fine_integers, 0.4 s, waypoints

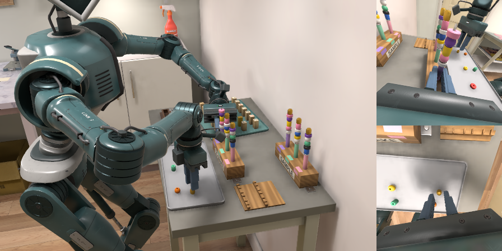R 365 -189 843, 0 0 -100, 46 -89 0, 23. L 458 34 866, 3 -94 -34, -100 -4 0, 11. Base. Camera 423 -1051 1478, -6 88 -47, 100 4 -6
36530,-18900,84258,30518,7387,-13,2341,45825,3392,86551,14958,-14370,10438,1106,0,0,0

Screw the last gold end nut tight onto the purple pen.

36529,-18906,81911,30506,7367,-12,2341,45794,3382,86554,14956,-14359,10427,7,-9,-12,0
